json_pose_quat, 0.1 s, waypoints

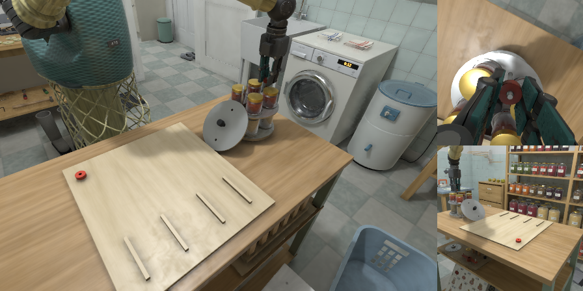R 868 153 201, 0 1 -100, 99 -14 0, 25. Base. Camera 1171 -624 565, -41 64 -65, 82 57 3
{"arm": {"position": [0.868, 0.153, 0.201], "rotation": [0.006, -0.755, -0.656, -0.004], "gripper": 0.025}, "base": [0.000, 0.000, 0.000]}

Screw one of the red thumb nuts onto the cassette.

{"arm": {"position": [0.868, 0.153, 0.200], "rotation": [0.005, -0.755, -0.655, -0.001], "gripper": 0.020}, "base": [0.000, 0.000, 0.001]}
